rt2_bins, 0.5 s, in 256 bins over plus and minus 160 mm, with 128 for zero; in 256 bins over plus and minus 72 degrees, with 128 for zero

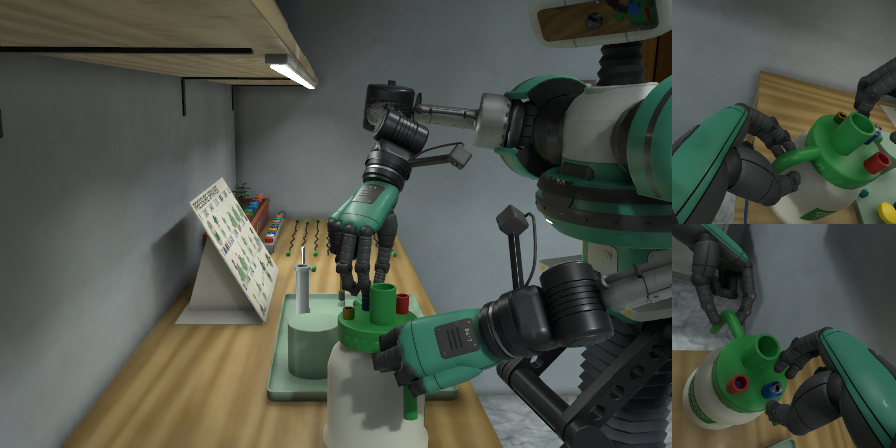R 437 86 231, -1 -1 -100, 70 71 -1, 33, tips 15 23 124, 24 70 125, 6 71 125, -10 40 64, -21 39 57. L 418 211 180, 1 -81 -59, -100 -7 7, 21, tips 15 -29 124, 24 -65 125, 6 -65 125, -10 -41 66, -22 -39 60. Base. Camera 622 859 474, -17 -96 -20, -98 17 1

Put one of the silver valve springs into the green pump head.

0 128 128 134 128 128 128 165 128 128 128 128 128 128 128 128 128 128 128 129 128 128 129 128 128 128 128 128 128 201 128 128 128 128 128 128 128 128 128 128 128 128 128 128 128 128 128 128
